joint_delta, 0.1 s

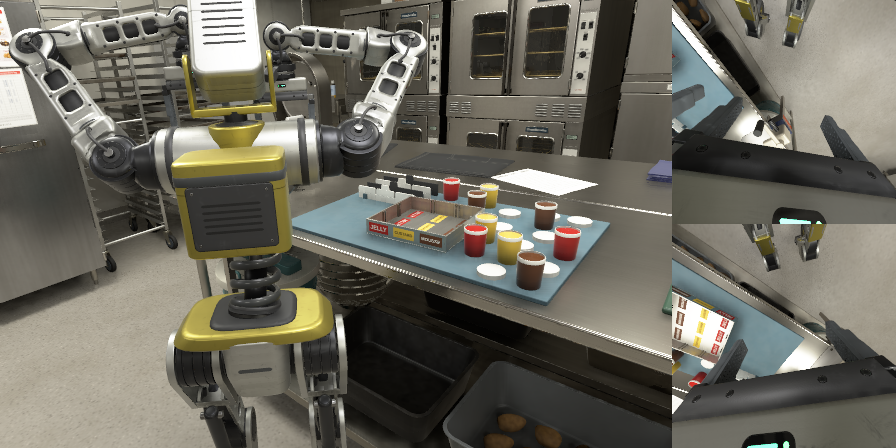R joints 128 32 -82 117 -49 98 -89, 268 -79 307, 0 0 -100, 0 100 0, 110. L joints 145 38 -95 116 -38 98 -100, 256 114 347, 0 0 -100, 0 100 0, 110. Torso joints 437. Base. Camera -781 -129 465, 93 -5 -36, -7 -100 -6

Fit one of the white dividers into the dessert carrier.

R501500501501500500501500 L501500500500501500501500 B518501550
